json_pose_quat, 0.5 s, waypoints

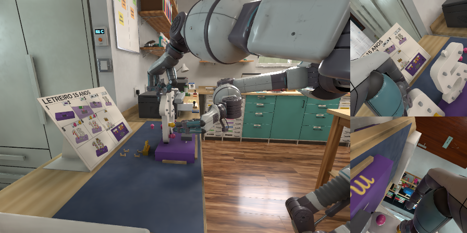R 748 92 136, 98 -3 -18, 3 100 0, 15, tips 21 33 153, 23 82 155, 9 54 93. L 819 72 250, 1 0 -100, -91 42 -1, 0, tips 30 -55 100, 25 -67 156, 8 -55 93. Base. Camera 683 716 354, 12 -96 -27, -99 -13 0
{"right": {"position": [0.748, 0.092, 0.136], "rotation": [0.641, 0.013, 0.767, -0.008], "gripper": 0.015, "thumb": [0.021, 0.033, 0.153], "index": [0.023, 0.082, 0.155], "middle": [0.009, 0.054, 0.093]}, "left": {"position": [0.819, 0.072, 0.250], "rotation": [0.005, -0.539, 0.842, -0.003], "gripper": 0.000, "thumb": [0.030, -0.055, 0.100], "index": [0.025, -0.067, 0.156], "middle": [0.008, -0.055, 0.093]}, "base": [0.000, 0.000, 0.000]}

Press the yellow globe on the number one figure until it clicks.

{"right": {"position": [0.737, 0.092, 0.134], "rotation": [0.641, 0.010, 0.767, -0.006], "gripper": 0.013, "thumb": [0.021, 0.035, 0.153], "middle": [0.009, 0.055, 0.093]}, "left": {"position": [0.819, 0.071, 0.248], "rotation": [0.003, -0.538, 0.843, -0.003], "index": [0.026, -0.059, 0.153]}}
